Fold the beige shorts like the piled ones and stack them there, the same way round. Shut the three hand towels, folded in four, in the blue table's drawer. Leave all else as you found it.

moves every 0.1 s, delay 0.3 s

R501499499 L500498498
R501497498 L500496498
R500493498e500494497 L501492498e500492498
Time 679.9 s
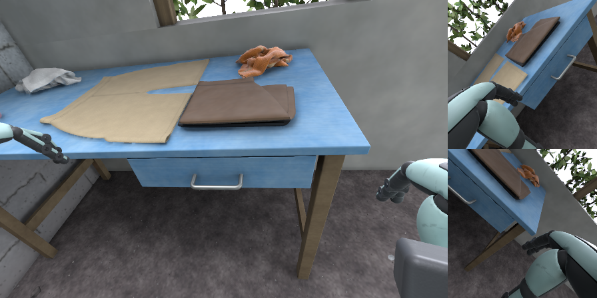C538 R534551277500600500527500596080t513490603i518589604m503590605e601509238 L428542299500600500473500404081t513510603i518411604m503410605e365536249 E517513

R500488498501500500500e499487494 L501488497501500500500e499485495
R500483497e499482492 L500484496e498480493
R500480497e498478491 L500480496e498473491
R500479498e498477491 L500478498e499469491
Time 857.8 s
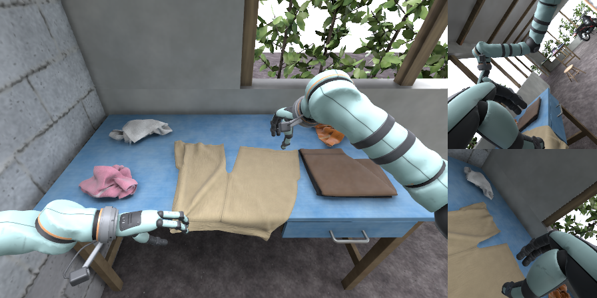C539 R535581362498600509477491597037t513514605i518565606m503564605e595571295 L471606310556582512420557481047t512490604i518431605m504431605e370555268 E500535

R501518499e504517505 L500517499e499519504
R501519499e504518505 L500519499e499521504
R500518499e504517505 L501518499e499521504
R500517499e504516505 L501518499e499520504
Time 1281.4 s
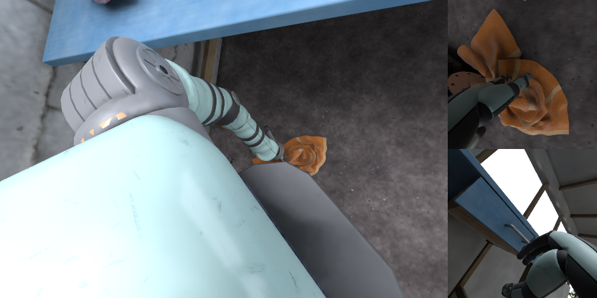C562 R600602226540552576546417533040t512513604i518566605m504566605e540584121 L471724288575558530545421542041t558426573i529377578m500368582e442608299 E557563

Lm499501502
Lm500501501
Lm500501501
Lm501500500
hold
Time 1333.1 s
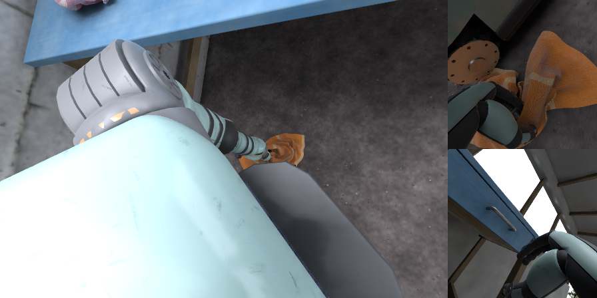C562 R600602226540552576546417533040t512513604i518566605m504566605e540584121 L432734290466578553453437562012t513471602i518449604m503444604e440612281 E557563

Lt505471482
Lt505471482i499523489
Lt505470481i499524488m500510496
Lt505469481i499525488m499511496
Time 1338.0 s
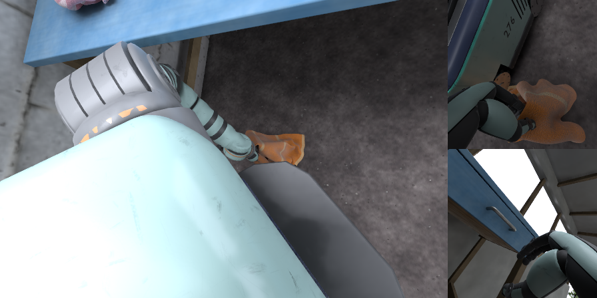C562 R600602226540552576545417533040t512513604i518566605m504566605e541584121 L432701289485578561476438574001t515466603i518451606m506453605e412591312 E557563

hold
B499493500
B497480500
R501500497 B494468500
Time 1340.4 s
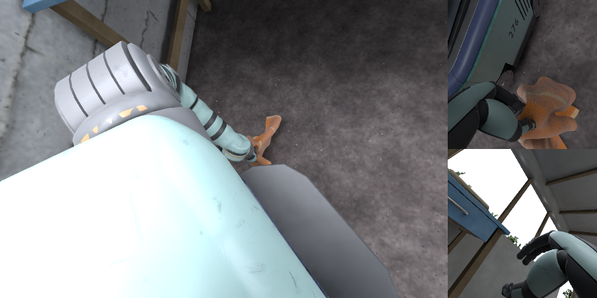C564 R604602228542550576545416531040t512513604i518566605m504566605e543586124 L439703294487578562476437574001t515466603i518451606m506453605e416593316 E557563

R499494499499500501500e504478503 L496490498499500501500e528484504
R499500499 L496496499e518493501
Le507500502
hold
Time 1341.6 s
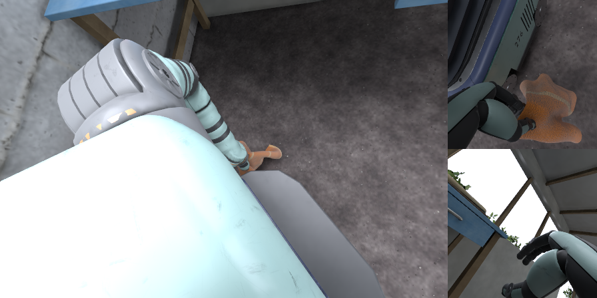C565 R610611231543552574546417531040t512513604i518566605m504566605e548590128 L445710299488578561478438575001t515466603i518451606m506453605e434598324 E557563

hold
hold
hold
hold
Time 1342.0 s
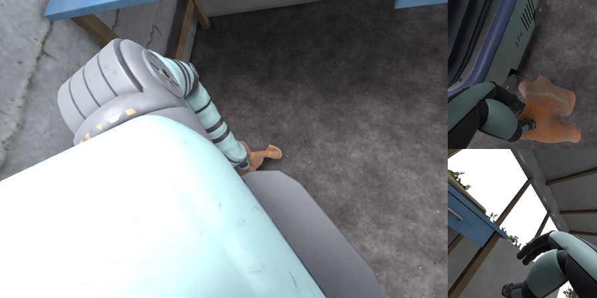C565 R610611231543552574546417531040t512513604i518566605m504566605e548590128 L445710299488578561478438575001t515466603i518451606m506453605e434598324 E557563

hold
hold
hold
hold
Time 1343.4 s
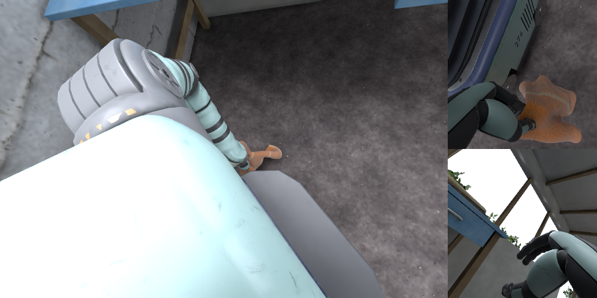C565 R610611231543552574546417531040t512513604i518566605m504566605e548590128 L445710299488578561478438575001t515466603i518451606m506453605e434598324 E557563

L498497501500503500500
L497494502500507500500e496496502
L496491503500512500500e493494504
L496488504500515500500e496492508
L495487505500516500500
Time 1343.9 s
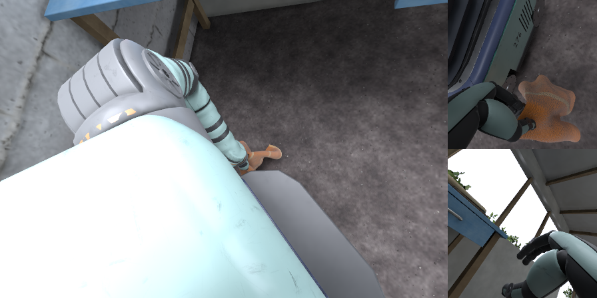C565 R611611231543552574546417531040t512513604i518566605m504566605e548590128 L444709299491578562482438576001t515466603i518451606m506453605e433597325 E557563

L496487506500516500500
L496486506500516500500t504464476
L496485505500515500500
L496485505501515500500
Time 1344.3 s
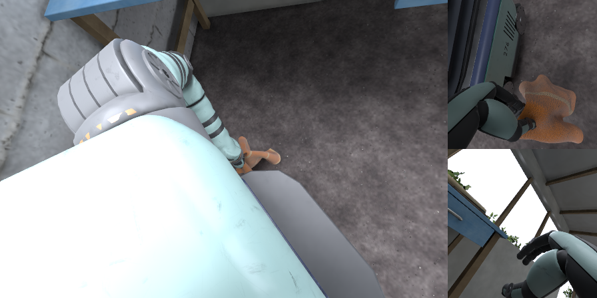C565 R611611231543552574546417531040t512513604i518566605m504566605e548590128 L443704301506578562501438578001t516466603i518451606m506453605e432593329 E557563

L496485506501516500500m498513493e505489512
L497484506500516500500e509488514
L497483506500516500500e507487513
L497483506500516500500t503463476i498530483m502513493
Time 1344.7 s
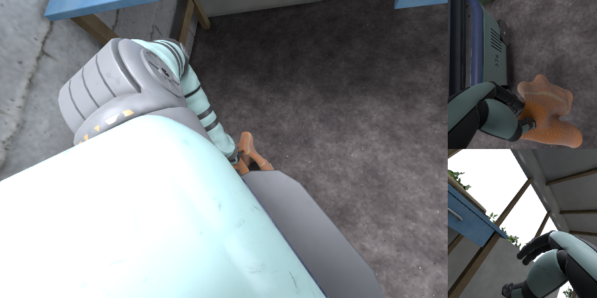C565 R611611231543551574546417531040t512513604i518566605m504566605e548590128 L442697304520578559520437575001t516466603i518451606m505453605e433588334 E557563

L498483505500516500500
L498482505500516500500
L498482505500516500500
L498482505500516500500t502464475
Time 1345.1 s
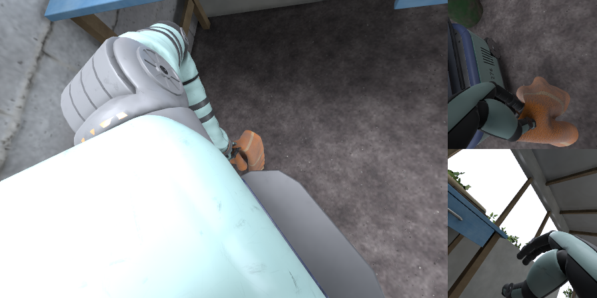C565 R611611231543551574546417531040t512513604i518566605m504566605e548590128 L441690306534578552538438568000t517465603i518451606m506454605e435582339 E557563

L498481505500516500500
L498480504500515500500
L499481504501515500500
L499485503501512499500
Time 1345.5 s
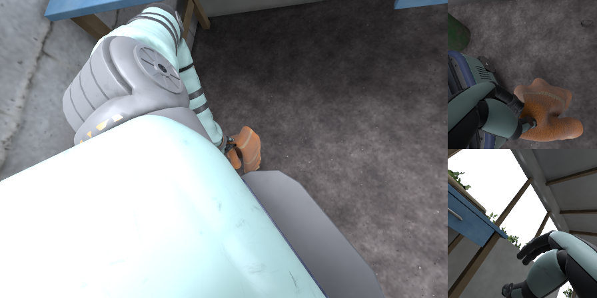C565 R611611231543551574546417531040t512513604i518566605m504566605e548590128 L441683308546578542554438557000t517465603i518451606m507454605e435575344 E557563

L499490501500507499500
L499494501500504500500
L500497500
hold
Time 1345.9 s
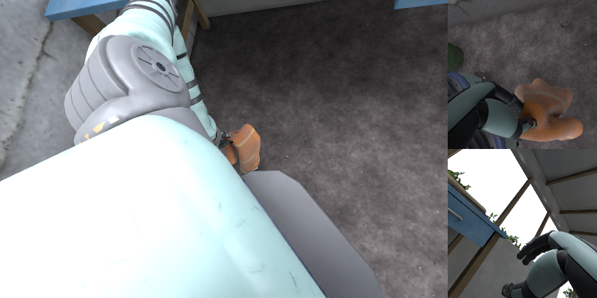C565 R611611231543551574546417531040t512513604i518566605m504566605e548590128 L441676309553578533563437546000t518465603i518451606m507454605e435569346 E557563

hold
hold
hold
hold
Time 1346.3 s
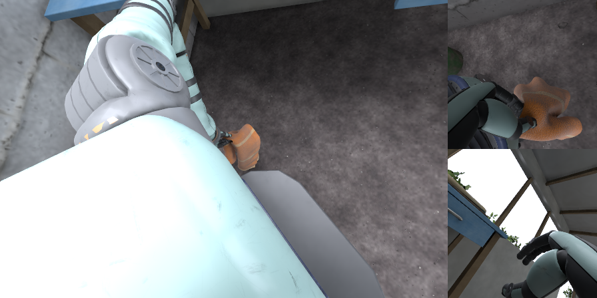C565 R611611231543552574546417531040t512513604i518566605m504566605e548590128 L441676309553578533564438546000t518465603i518451606m507454605e435569346 E557563

L499500499
hold
hold
L500498500
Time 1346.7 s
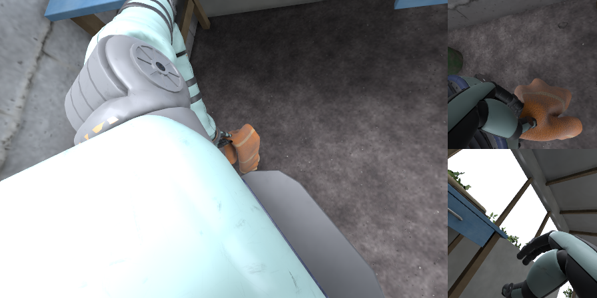C565 R611611231543552574546417531040t512513604i518566605m504566605e548590128 L441676309553578533564438546000t518465603i518451606m507454605e435569346 E557563

hold
hold
R499495499 L500496500e496496499
R499489499e496496503 L501491500e490489496
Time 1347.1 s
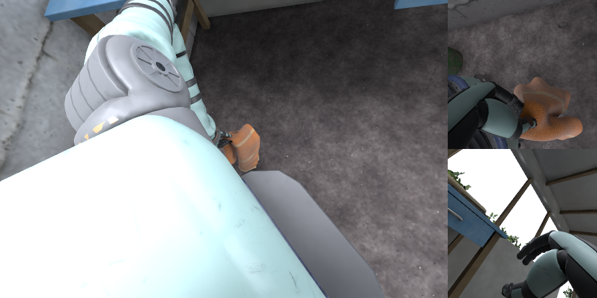C565 R611611231543552574546417531040t512513604i518566605m504566605e548590128 L441676309553578533564438546000t518465603i518451606m507454605e435569346 E557563

R499483500e494492504 L500486500500500499500e487483494
R499479500500500499500e495485505 L500481500e487478492
R500476499e496480504 L500477500e488474492
R500473499e495480504 L500474500e488472493
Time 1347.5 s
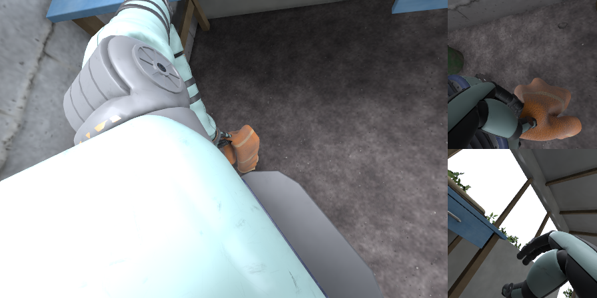C566 R612611231543551574546417531040t512513604i518566605m504566605e547592130 L443677311554578533563437545000t518465603i518451606m507454605e433569346 E557563

R499474500e494482504 L499474500500500500500e489473494
R499477500500500500500e496480504 L500476500e491476494
R500479499e498478503 L500479499e493478493
R500479499e499477503 L499479499e495479494
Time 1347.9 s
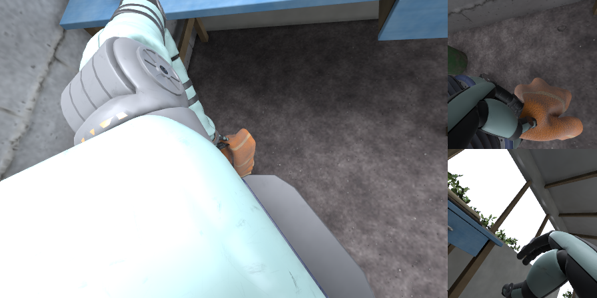C566 R619613234544551574546416530040t512513604i518566605m504566605e550596135 L451679316554578532564437545000t518465603i518451606m507454605e435569349 E557563

R499478499e499478503 L499478499e500478496
R499478499e498479503 L500478499e505478498
R500480499e499478503 L500479499e508479498
R500480499e499478503 L499479500e510479499
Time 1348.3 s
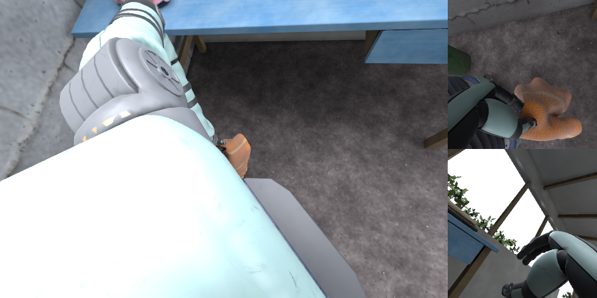C567 R624616237545550574546416529040t512513604i518566605m504566605e554598139 L458682320555577532564437544000t518465603i518451606m507454605e440572351 E557563

R499480500e499478503 L499480500e510479498
R499478500e499478503 L500478499e510478498
R500478499e498478502 L499477499e510477499
R499481499e499479502 L499480499e509479498
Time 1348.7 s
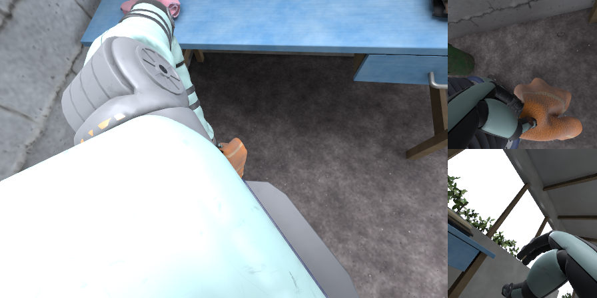C566 R630619240545551573546416529040t512513604i518566605m504566605e558600143 L463685324555577531564437544000t518465603i518451606m507454605e449573353 E557563

R499482499e499479502 L499481500e508480497
R500480499500500501500e498479503 L499479500e509479497
R500478499e498479503 L499478499e509477497
R499479499e498479503 L500478499e509478497
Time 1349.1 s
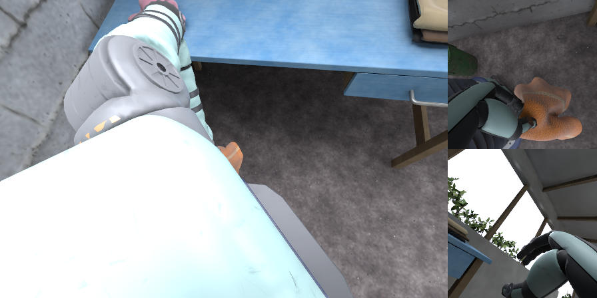C566 R634621242546551573546416529040t512513604i518566605m504566605e561601147 L468687327555577531564437543000t518465603i518451606m507454605e458574356 E557563

R499480500e498479503 L499478499500500501500e508478497
R499481500e499479503 L499480499e507480496
R499485499e499479503 L499484499e506483495
R500490499e499486503 L499490499e505489496
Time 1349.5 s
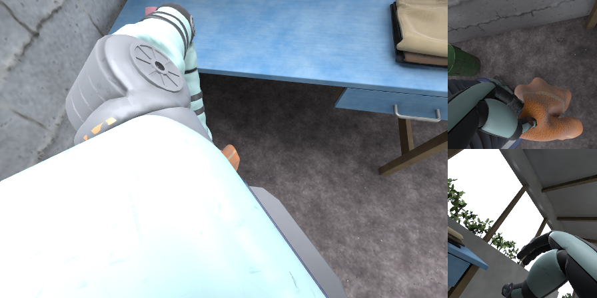C565 R639623245545551573547417529040t512513604i518566605m504566605e565602151 L473688330555578531565437543000t518465603i518451606m507454605e466575357 E557563

R500495499499500501500e498495503 L498495499e503495498
Re498501501
R499498500
R499498500 L500497500
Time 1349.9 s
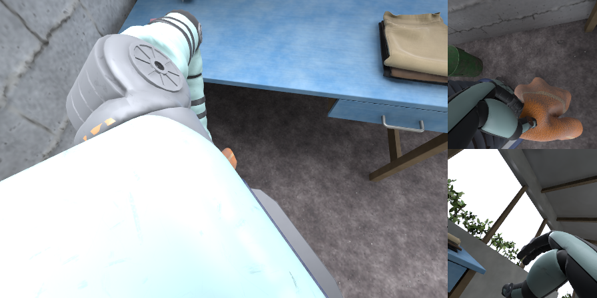C564 R642626246545552573548417529040t512513604i518566605m504566605e567603154 L475691331555578531565437543000t518465603i518451606m507454605e470577357 E557563

hold
hold
hold
hold
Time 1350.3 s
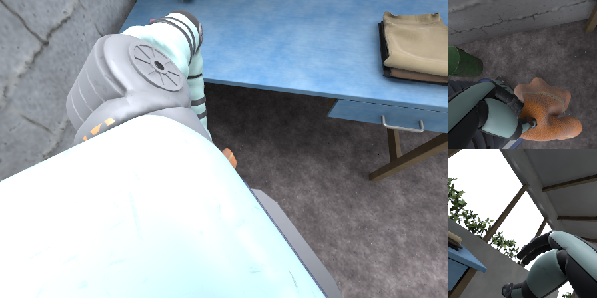C564 R641626246545552573548417530040t512513604i518566605m504566605e566603153 L475691331555578531565438543000t518465603i518451606m507454605e470577357 E557563

hold
hold
hold
hold
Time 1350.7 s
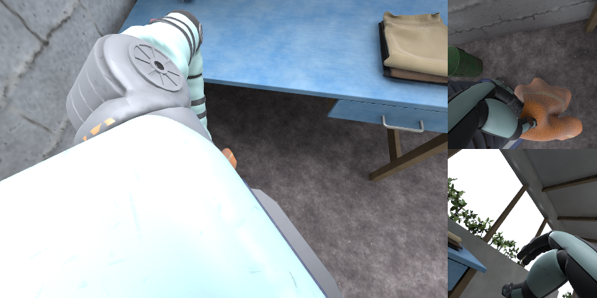C564 R641626246545552573548417530040t512513604i518566605m504566605e566603153 L475691331555578531565437543000t518465603i518451606m507454605e470577357 E557563

hold
hold
hold
hold
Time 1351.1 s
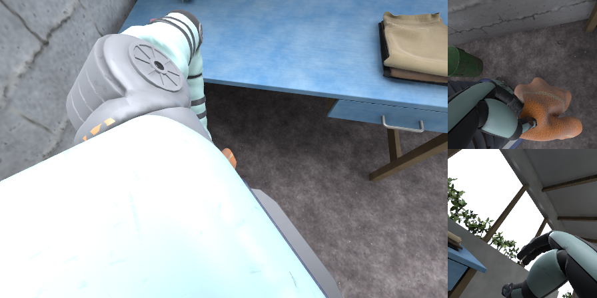C564 R641626246545552573548417530040t512513604i518566605m504566605e566603153 L475691331555578531565437543000t518465603i518451606m507454605e470577357 E557563

B500500505
B501500515
B502501526
B502502537
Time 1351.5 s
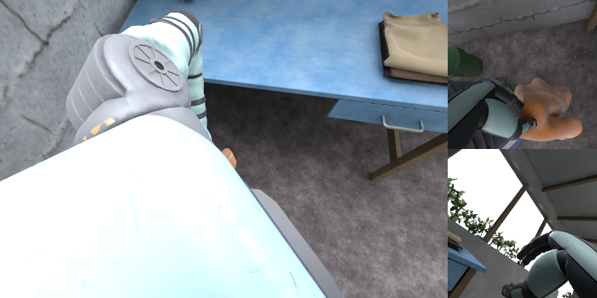C564 R641626246545552573548417530040t512513604i518566605m504566605e566603153 L475691331555578531565437543000t518465603i518451606m507454605e470577357 E557563

B503502547
B503502556
B503502563
B504502569
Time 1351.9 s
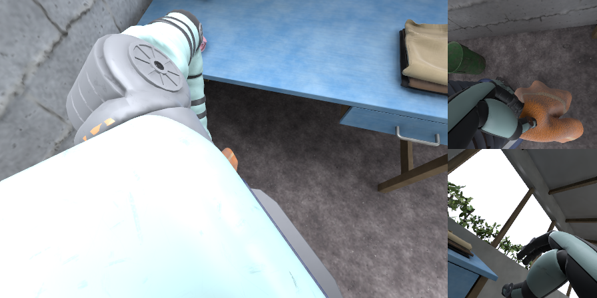C564 R641626246545552573548417530040t512513604i518566605m504566605e566603153 L475691331555578531565437543000t517465603i518451606m507454605e470577357 E557563

B505502573
B504503576
B504503577
B505503576
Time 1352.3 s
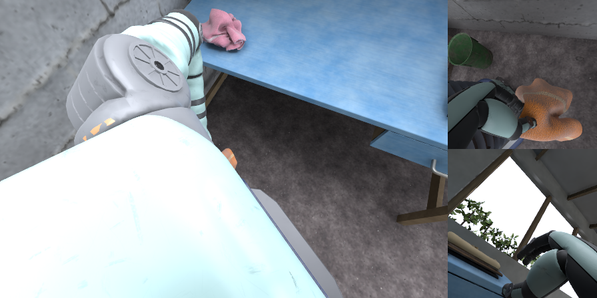C564 R641626246545552573548417530040t512513604i518566605m504566605e566603154 L475691331555578531565437543000t517465603i518451606m507454605e470577357 E557563

B504503573
B504502568
B504502562
B503502555
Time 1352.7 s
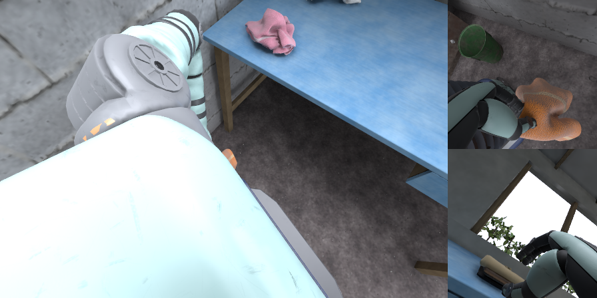C564 R641626246545552573548417530040t512513604i518566605m504566605e566603153 L475691331555578531565437543000t517465603i518451606m507454605e470576357 E557563

B502502546
B502501536
B502501525
B501500514
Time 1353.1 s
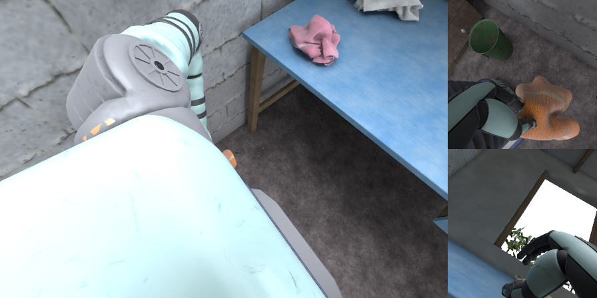C564 R641626246545552573548417530040t512513604i518566605m504566605e566603153 L475691331555578531565437543000t517465603i518451606m507454605e470577357 E557563

hold
hold
hold
hold
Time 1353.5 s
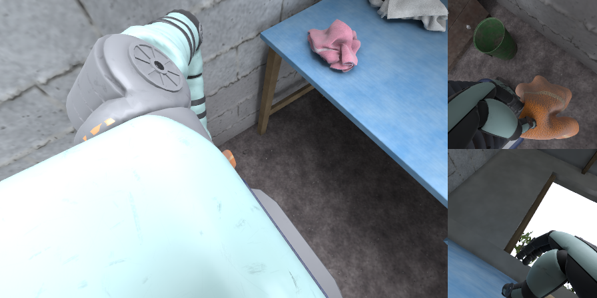C564 R641626246545552572548417530040t512513604i518566605m504566605e566603153 L475691331555578531565437543000t517465603i518451606m507454605e470576357 E557563

hold
hold
hold
E489494
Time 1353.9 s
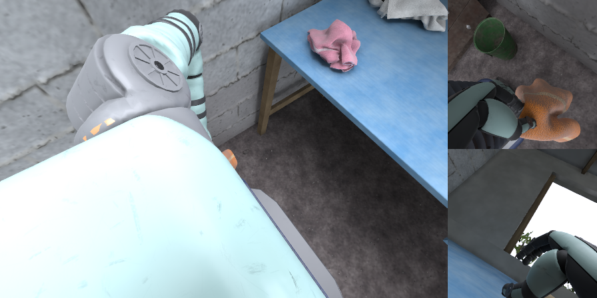C564 R641626246545552573548417530040t512513604i518566605m504566605e566603153 L475691331555578531565437543000t517465603i518451606m507454605e470577357 E557563

E465481
E433463
E401445
E377432
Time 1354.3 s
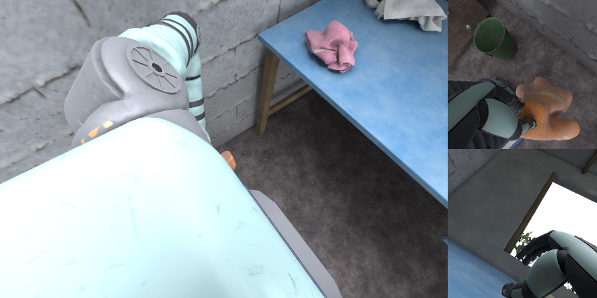C563 R641626253541552575546417532040t512513604i518566605m504566605e570604156 L470691329553578533563437546000t517465603i518451606m507454605e464577355 E554562

E365426
E368427
E384436
E412451
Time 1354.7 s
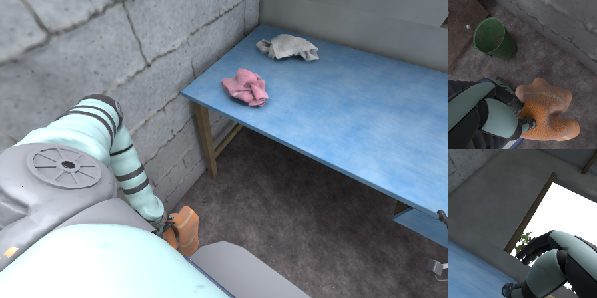C549 R616630313502552585526417550040t512513604i518566605m504566605e598608195 L429695301531578554534437570000t517465603i518451606m507454605e412581321 E527546

E447471
hold
hold
hold
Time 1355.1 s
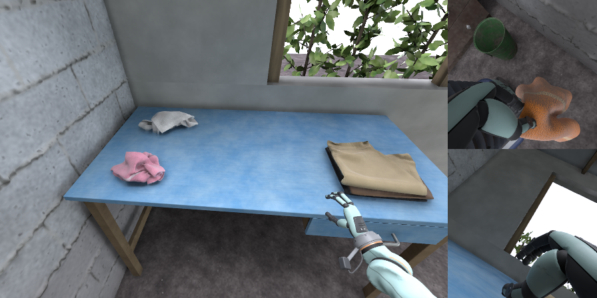C536 R570634352466552578503417556040t512513604i518566605m504566605e604612237 L406699263506578562501437578000t517465603i518451606m507454605e382585274 E502532

hold
hold
hold
hold
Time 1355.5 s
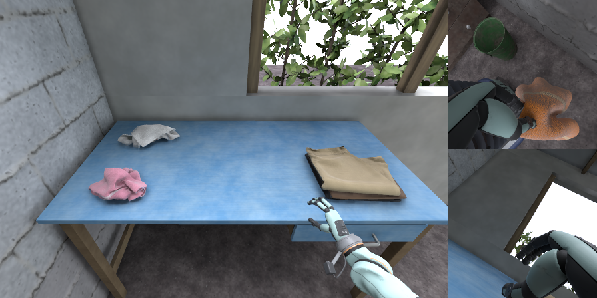C535 R566635354463552577501417556040t512513604i518566605m504566605e604613241 L405700260504578563499437578000t517465603i518451606m507454605e380586270 E500532

hold
hold
hold
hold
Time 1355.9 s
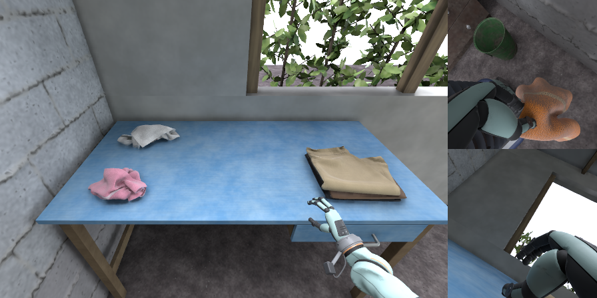C535 R566635354463552577501417556040t512513604i518566605m504566605e604613241 L405700260504578563499437578000t517465603i518451606m507454605e380586270 E500532

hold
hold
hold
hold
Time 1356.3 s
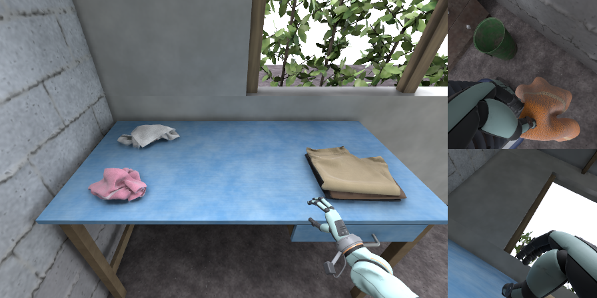C535 R566635354463552577501417556040t512513604i518566605m504566605e604613241 L405700260504578563499437578000t517465603i518451606m507454605e380586270 E500532

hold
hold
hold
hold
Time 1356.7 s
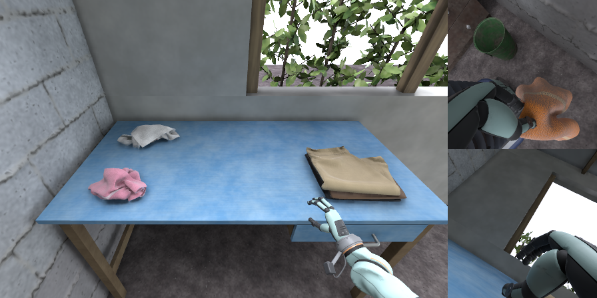C535 R566635354463552577501417556040t512513604i518566605m504566605e604613241 L405700260504578563499437578000t517465603i518451606m507454605e380586270 E500532

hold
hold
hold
R500498499 L500498499
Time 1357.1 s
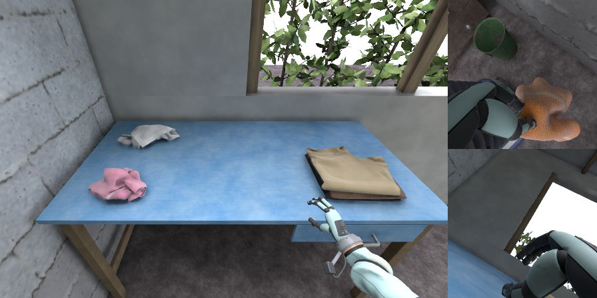C535 R566635354463552577501417556040t512513604i518566605m504566605e604613241 L405700260504578563499437578000t517465603i518451606m507454605e380586270 E500532

R500492499e498496499 L500493500e500494498
R500484499e497489499 L500486500e501486499
R501477499e496482499 L500479500e503479500
R501474498e496480498 L501474499e503475502
R500474498e497479499 L501473499e504474503
R500477499e497479500 L500476499e504477502
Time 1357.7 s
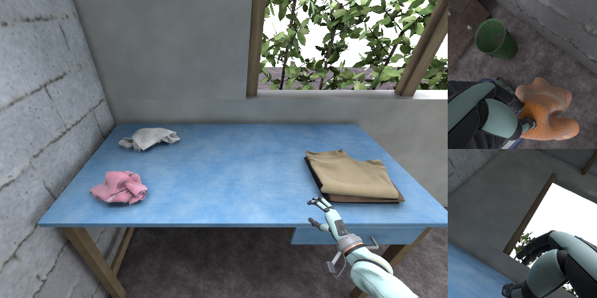C534 R567634356463552577501417556040t512513604i518566605m504566605e603614242 L405699263504578563499437578000t517465603i518451606m507454605e380585272 E500532

R500479500e497479501 L500478500e504479501
R500480500e497479501 L500480500e505480501
R500480499e497479500 L500479499e505480501
R500481498e497479500 L500481498e505481501
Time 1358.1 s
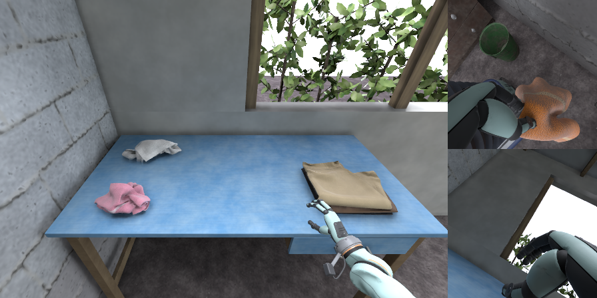C533 R566634360463552577501417556040t512513604i518566605m504566605e602616245 L405699266504578563499437578000t517465603i518451606m507454605e381586276 E500532

R500488498e497482501 L500487498e506487500
Re497491501
hold
hold
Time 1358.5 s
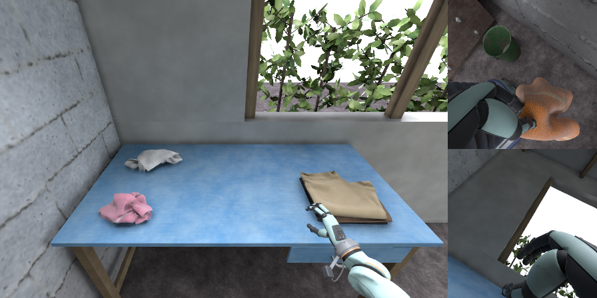C532 R566637363463552577501417556040t512513604i518566605m504566605e600616248 L405702269504578563499437578000t517465603i518451606m507454605e384586279 E500532

hold
hold
hold
hold
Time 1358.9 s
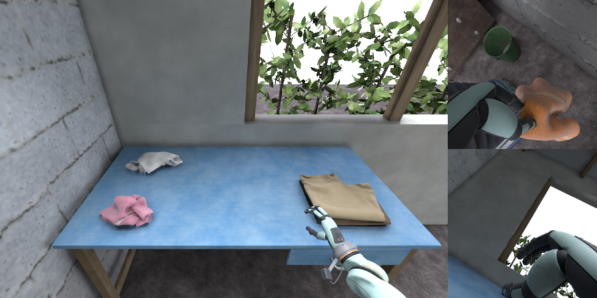C532 R566638363463552577501417556040t512513604i518566605m504566605e600616248 L405702269504578563499437578000t517465603i518451606m507454605e384587279 E500532

hold
hold
hold
hold
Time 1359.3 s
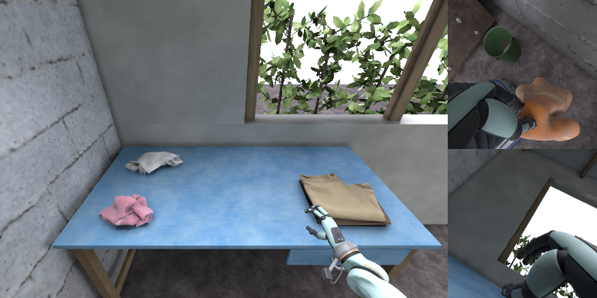C532 R566637363463552577501417556040t512513604i518566605m504566605e600616248 L405702269504578563499437578000t517465603i518451606m507454605e384587279 E500532

Le506500508
L502498501501501499500e509500511
L512497511503505496500e505499506
L522496522505509494500e502497504
